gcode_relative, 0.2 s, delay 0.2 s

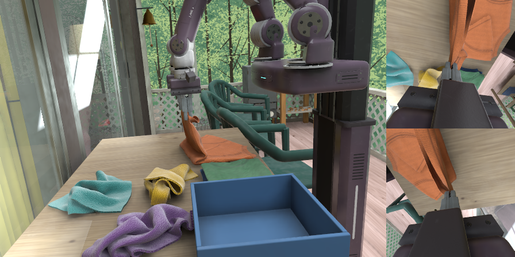R 418 -115 165, -1 0 -100, 100 -1 -1, 3. L 402 72 165, -1 1 -100, -100 0 1, 5. Base. Camera 425 1019 373, -4 -97 -26, -100 6 -8

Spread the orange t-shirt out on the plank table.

T1 G91 G1 X0.4 Y-0.1 Z-0.2 A0.0 B0.2 C0.0 S1.7
T2 G91 G1 X0.3 Y-0.1 Z-0.1 A0.0 B0.0 C0.0 S6.4
M100 (base) 37.0 1.3 0.1
